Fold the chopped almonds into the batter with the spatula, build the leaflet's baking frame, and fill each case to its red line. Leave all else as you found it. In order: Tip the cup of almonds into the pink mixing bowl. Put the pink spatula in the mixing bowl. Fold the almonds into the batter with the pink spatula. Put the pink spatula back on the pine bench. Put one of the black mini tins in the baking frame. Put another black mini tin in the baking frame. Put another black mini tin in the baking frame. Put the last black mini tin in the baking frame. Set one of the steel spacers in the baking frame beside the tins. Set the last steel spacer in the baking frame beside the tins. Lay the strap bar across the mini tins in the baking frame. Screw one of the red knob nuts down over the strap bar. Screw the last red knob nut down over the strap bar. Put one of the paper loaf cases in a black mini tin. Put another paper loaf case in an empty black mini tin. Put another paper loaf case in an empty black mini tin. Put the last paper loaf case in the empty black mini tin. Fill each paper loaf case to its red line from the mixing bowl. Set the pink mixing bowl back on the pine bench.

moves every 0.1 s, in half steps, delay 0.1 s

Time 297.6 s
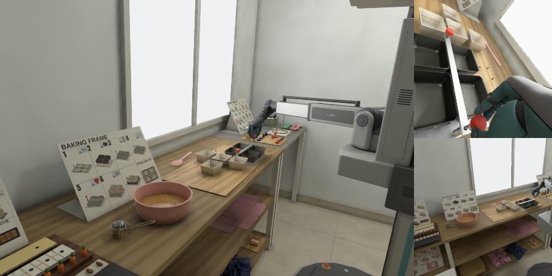C514 R583614713500600499404500472017t514531622i524562623m506563623r492529564l483531556e620562703

hold
hold
hold
hold
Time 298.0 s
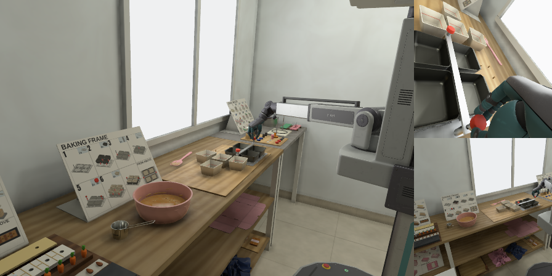C514 R583615713500600500404500472017t514531622i524562623m506563623r492529564l483531556e620563703

R499500498
hold
hold
hold
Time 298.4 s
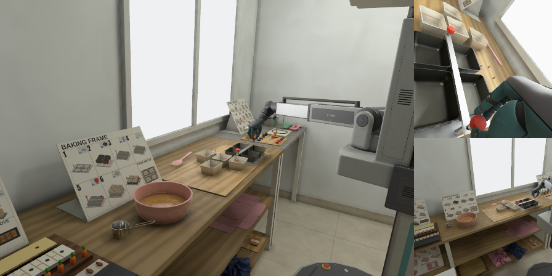C514 R583615713500600500404500472017t514531622i524562623m506563623r492529564l483531556e620563702

R498500501
R497502499
R497504499
R498508501
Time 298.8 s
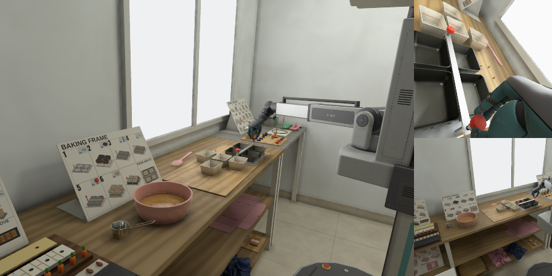C514 R583615713500600500404500472017t514531622i524562623m506563623r492529564l483531556e619564702

R498510501
R500510500
R500510500
R500510500
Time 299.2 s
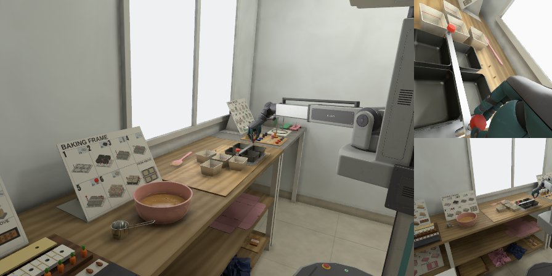C514 R583617713500600500404500472017t514531622i524562623m506563623r492529564l483531556e619565702

R500500500
hold
hold
hold
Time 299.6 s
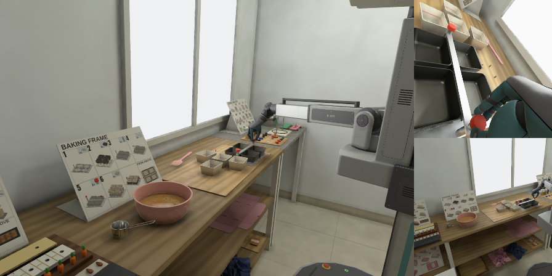C514 R583618713500600500404500472017t514531622i524562623m506563623r492529564l483531556e619566702

hold
hold
R500500500500516500500
R500500500500536500500m499490495
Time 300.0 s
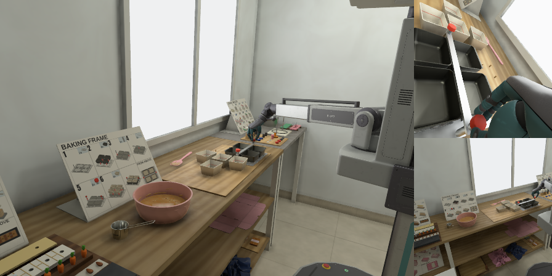C514 R583618713500600500404500473017t514531622i524562623m506563623r492529564l483531556e620565701

R501500502500564500500t503520493m499489495
R499500503500588500500
R499500503500598500500
R501500502500600500500
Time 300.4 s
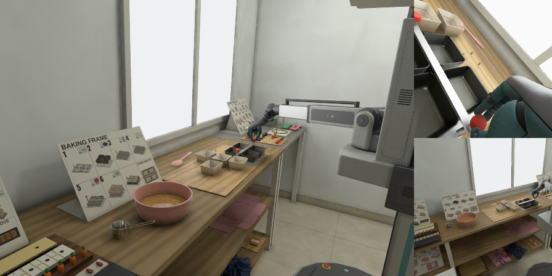C514 R582618713500600499403500524017t514531622i524562623m506563622r492529564l483531556e622565686

R501500502502600499500
R501500502502600499500
R501500502500600500500
R500500500500600500500
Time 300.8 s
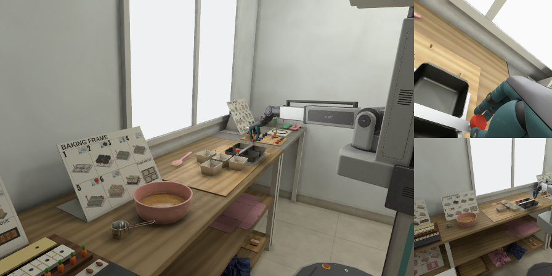C514 R583618713499600499444500583017t514531622i524562623m506563622r492529564l483531556e613565670

R499500503501600497500
R499500503501602497500
R501500502499602498500
R501500502499602498500
